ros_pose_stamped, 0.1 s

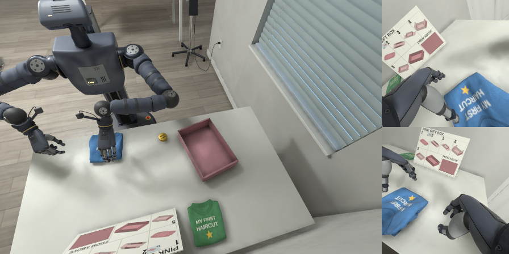R 445 -204 869, -1 42 -91, 100 9 3, 15, tips 14 26 124, 15 68 125, 7 44 74, -10 40 66, -21 39 59. L 504 8 864, -2 -7 -100, -98 19 0, 96, tips 15 12 123, 20 -104 125, 4 -105 125, -12 -103 122, -28 -100 104. Base. Camera 955 269 1677, -50 18 -85, 27 96 5
right_pose: {position: {x: 0.4452, y: -0.2037, z: 0.8692}, orientation: {x: -0.658, y: -0.722, z: -0.158, w: 0.148}}
right_gripper: {position: 0.0153}
right_thumb: {thumb_x: 0.0145, thumb_y: 0.0256, thumb_z: 0.1245}
right_index: {index_x: 0.0151, index_y: 0.0678, index_z: 0.1254}
right_middle: {middle_x: 0.0066, middle_y: 0.0441, middle_z: 0.0745}
right_ring: {ring_x: -0.0097, ring_y: 0.0399, ring_z: 0.0661}
right_little: {little_x: -0.0213, little_y: 0.0393, little_z: 0.0595}
left_pose: {position: {x: 0.5045, y: 0.0085, z: 0.8641}, orientation: {x: 0.635, y: -0.772, z: 0.020, w: 0.027}}
left_gripper: {position: 0.0960}
left_thumb: {thumb_x: 0.0146, thumb_y: 0.0119, thumb_z: 0.1231}
left_index: {index_x: 0.0204, index_y: -0.1035, index_z: 0.1249}
left_middle: {middle_x: 0.0044, middle_y: -0.1054, middle_z: 0.1255}
left_ring: {ring_x: -0.0123, ring_y: -0.1031, ring_z: 0.1221}
left_little: {little_x: -0.0283, little_y: -0.1001, little_z: 0.1044}
base: {forward: 0.0000, left: 0.0000, turn_left: 0.000}

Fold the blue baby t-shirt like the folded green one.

right_pose: {position: {x: 0.4454, y: -0.2037, z: 0.8692}, orientation: {x: -0.658, y: -0.722, z: -0.158, w: 0.148}}
right_thumb: {thumb_x: 0.0146, thumb_y: 0.0254, thumb_z: 0.1245}
right_index: {index_x: 0.0150, index_y: 0.0672, index_z: 0.1254}
right_middle: {middle_x: 0.0066, middle_y: 0.0440, middle_z: 0.0745}
right_ring: {ring_x: -0.0097, ring_y: 0.0399, ring_z: 0.0662}
right_little: {little_x: -0.0211, little_y: 0.0393, little_z: 0.0595}
left_pose: {position: {x: 0.5052, y: 0.0077, z: 0.8640}, orientation: {x: 0.635, y: -0.772, z: 0.016, w: 0.032}}
left_gripper: {position: 0.0844}
left_thumb: {thumb_x: 0.0146, thumb_y: -0.0002, thumb_z: 0.1251}
left_index: {index_x: 0.0214, index_y: -0.0926, index_z: 0.1259}
left_middle: {middle_x: 0.0044, middle_y: -0.0934, middle_z: 0.1255}
left_ring: {ring_x: -0.0123, ring_y: -0.0931, ring_z: 0.1211}
left_little: {little_x: -0.0275, little_y: -0.0863, little_z: 0.1093}
